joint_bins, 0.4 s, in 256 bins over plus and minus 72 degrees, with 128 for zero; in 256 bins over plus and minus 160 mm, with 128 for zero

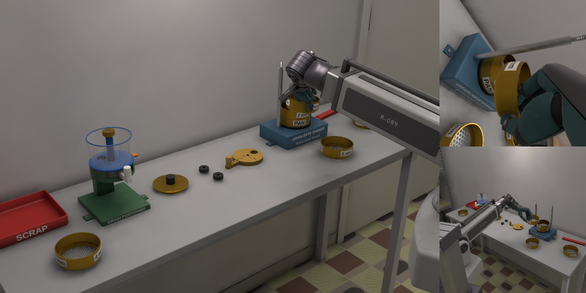R joints 16 99 24 -43 -73 15, 557 -284 165, -33 -45 -83, 78 -63 3, 0, tips 17 42 121, 22 55 120, 4 56 122, -12 68 119, -28 76 108. Torso joints 503. Camera -3 1144 765, 47 -77 -44, -85 -52 0

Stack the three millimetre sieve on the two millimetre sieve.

142 128 123 147 152 93 0 128 128 128 128 128 128 128 128 128 128 128 128 128 128 128 128
